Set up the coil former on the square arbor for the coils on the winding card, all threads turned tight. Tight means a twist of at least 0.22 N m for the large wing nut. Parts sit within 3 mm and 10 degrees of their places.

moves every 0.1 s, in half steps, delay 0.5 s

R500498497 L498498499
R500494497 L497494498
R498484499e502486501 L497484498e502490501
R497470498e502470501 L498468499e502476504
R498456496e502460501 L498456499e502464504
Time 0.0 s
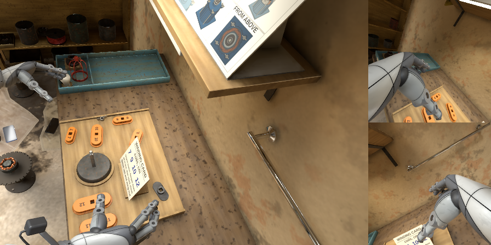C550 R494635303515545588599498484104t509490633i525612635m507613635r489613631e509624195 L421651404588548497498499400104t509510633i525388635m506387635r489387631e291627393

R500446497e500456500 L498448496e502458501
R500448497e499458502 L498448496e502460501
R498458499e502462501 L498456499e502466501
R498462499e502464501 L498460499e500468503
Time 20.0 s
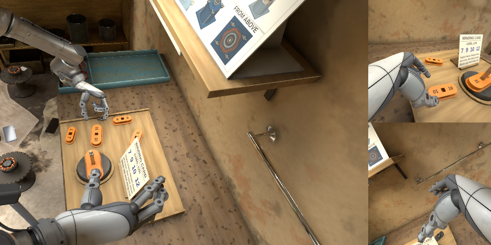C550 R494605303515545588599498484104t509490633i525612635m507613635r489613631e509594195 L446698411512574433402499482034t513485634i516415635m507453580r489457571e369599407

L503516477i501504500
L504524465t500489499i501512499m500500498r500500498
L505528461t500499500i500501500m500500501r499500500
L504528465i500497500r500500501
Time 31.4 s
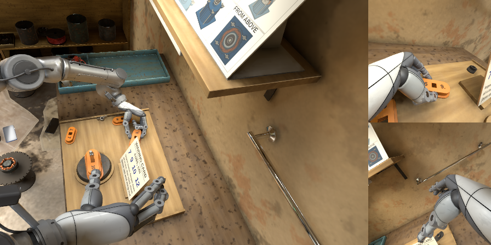C550 R494605303515545588599499484104t509490633i525612635m507613635r489613631e509594195 L489708402514564425402500482017t515474634i517428635m507453578r489457569e404630390

L459444488500490500500t502478493i503521493m500500497r500499497
L448446459500486500500t502478493m500500497r500499497
L442448434500482500500t502478494m500500497r500499498
L439450419500480500500t502478494m500499498
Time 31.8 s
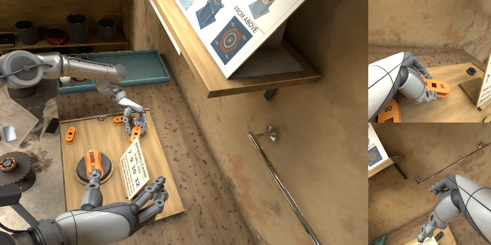C550 R494605303515545588599499484104t509490633i525612635m507613635r489613631e509594195 L487702405514564425402500481017t515473634i517428635m507453574r489457566e402623393

L437452415500482500500t502478494m500499498r500498499
L437452415500482500500t502477493m500499499
L439452416499482502500t502477493m500499499
L443452417497482500500t502477494
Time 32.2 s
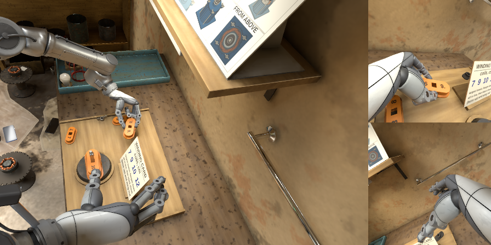C550 R494605303515545588599498484104t509490633i525612635m507613635r489613631e509594195 L479691401522564427404500471016t515473634i517428635m507453570r489455562e387600401

L445456418498482499500t502477494
L449468429498484499500t502477494
L458482444497488500500t502477493
L474496465497494500500t502477493
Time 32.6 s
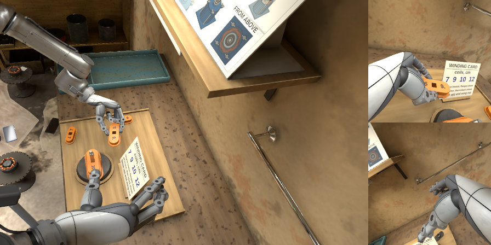C550 R494605303515545588599499484104t509490633i525612635m507613635r489613631e509594195 L467681383533565432410501457017t515473634i517428635m507452568r489453561e366587405

L489506481498498499500t502477493
L496508492t502477493
L498504496t502477493
Lt502478493
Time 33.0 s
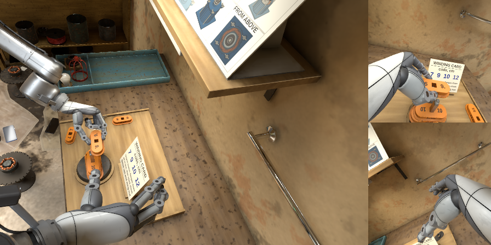C550 R494605303515545588599498484104t509490633i525612635m507613635r489613631e509594195 L456673367542565437417500445017t515473634i517428635m507451568r489453560e342599410

Lt502478493
Lt502478493
Lt502477494
Lt502477494
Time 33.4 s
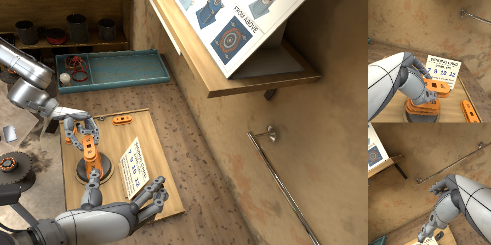C550 R494605303515545588599499484104t509490633i525612635m507613635r489613631e509594195 L454674364543564437418500443017t515473634i517428635m507451568r489453560e339604411

L500500497t502477494
L500502497t502477493
L500500497t502477493
Lt502477493
Lt502477493
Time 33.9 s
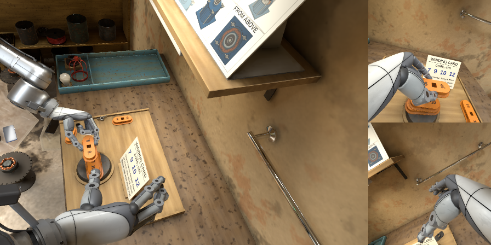C550 R494605303515545588599498484104t509490633i525612635m507613635r489613631e509594195 L454674364544564437418500443017t515473634i517428635m507451568r489453560e339604411

Lt502477493
L498504499499498502500t502477493
L498512499498496503500t502477493
L500516497t502477493
L500518497499498502500t502477493
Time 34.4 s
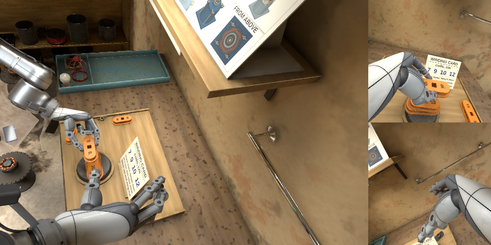C550 R494605303515545588599498484104t509490633i525612635m507613635r489613631e509594195 L454674364544564437418500443017t515473634i517428635m507451568r489453560e340605411

L498520499t502477493
L497524500t502477493
L498524499t502477493
L498526499t502477493
L498530499t502477493
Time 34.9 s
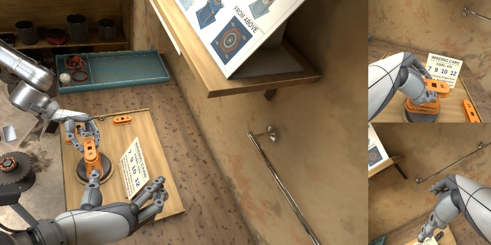C550 R494605303515545588599498484104t509490633i525612635m507613635r489613631e509594195 L454677364544564437419498442017t515473634i517428635m507451568r489453560e340608411

L498532499t502477493
L498532499t502477493
L498532499t502477493
L500524497t502477493
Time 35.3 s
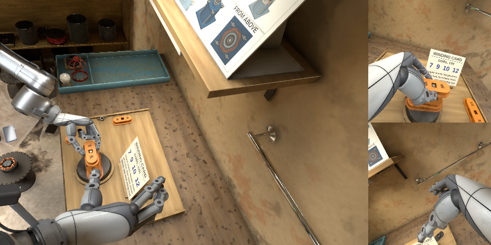C550 R494605303515545588599498484104t509490633i525612635m507613635r489613631e509594195 L454683364544564437419497442017t515473634i517428635m507451568r489453560e340613411

L497516498t502477493
Lt502477493
Lt502477493
Lt502477493
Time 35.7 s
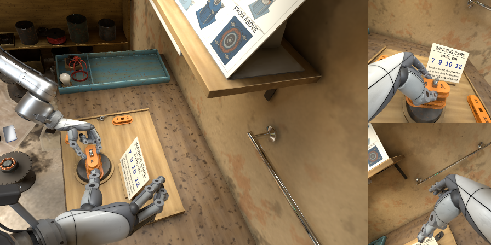C550 R494605303515545588599498484104t509490633i525612635m507613635r489613631e509594195 L454690364544564437419497442017t515473634i517428635m507451568r489453560e341620411

Lt502477493
Lt501483496i501516496
Lt500494499i500505499
L497496500t500501500i501500500
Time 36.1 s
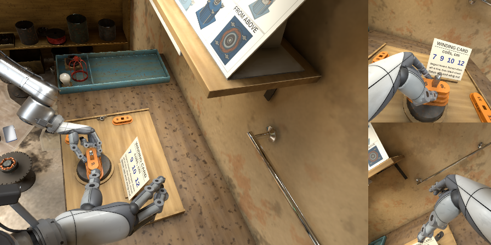C550 R494605303515545588599498484104t509490633i525612635m507613635r489613631e509594195 L454693364544564437419498442017t515473634i517428635m507451568r489453560e340622411

L490486510i501500500
L480476522500502500500i501500500
L464476540500506500500t500501500i500499500
L453482557501508498500t500503500i500498500
L444492571501510498500t499504500i499495500m500501505r500502505
L437500580501512498500m500501506
L433504585502514501500i499497500m500500506r500501506
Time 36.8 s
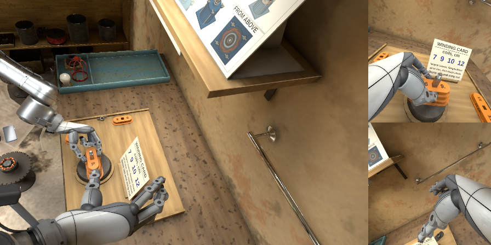C550 R494605303515545588599499484104t509490633i525612635m507613635r489613631e509594195 L453691366544564437419497442020t514474634i517425636m507451568r489453560e339617411

L433508585502514501500m500500507r500501506
L435514583502514501500r500501505
L435520579502514501500m500501505
L445526566500512500500m500500502
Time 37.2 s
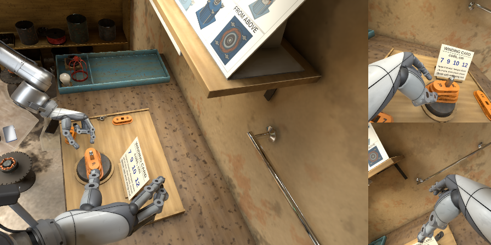C550 R494605303515545588599498484104t509490633i525612635m507613635r489613631e509594195 L443688379541564434415499447024t514477634i517423636m507452570r489455563e339598410

L458530554500508500500r500500501
L473528535502506501500
L485520516
L495510503
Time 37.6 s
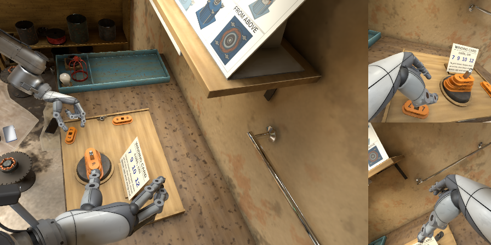C550 R494605303515545588599498484104t509490633i525612635m507613635r489613631e509594195 L428691397534564431411500455026t514478634i516421636m507453578r489456570e338593409

L498502499501500498500
hold
hold
hold
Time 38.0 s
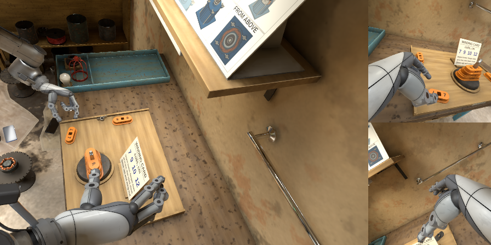C550 R494605304515545588599498484104t509490633i525612635m507613635r489613631e509594195 L420697407530564429408500461026t514478634i516420636m507453580r489456571e339597410

hold
L507508485i500501500
L512520471t500494499i500507499r500500499
L514528463t500499500i500502500r500501500
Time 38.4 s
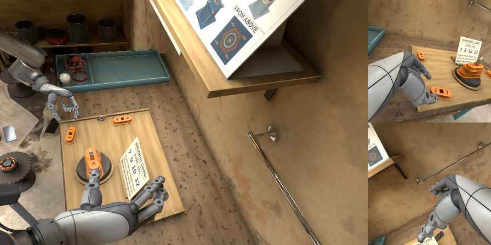C550 R494605303515545588599498484104t509490633i525612635m507613635r489613631e509594195 L420698408530564430408500461026t514478634i516420636m507453580r489456571e338598410

L514530463t500497500i500504500
L511528470t500501500i500498500r500500501
L508524481
L503516490
L499510494
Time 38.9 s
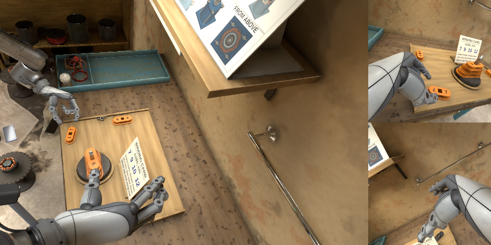C550 R494605303515545588599498484104t509490633i525612635m507613635r489613631e509594195 L421701404530564430408500461021t514476634i516424635m507453580r489456571e340601410

hold
L498500499
hold
hold
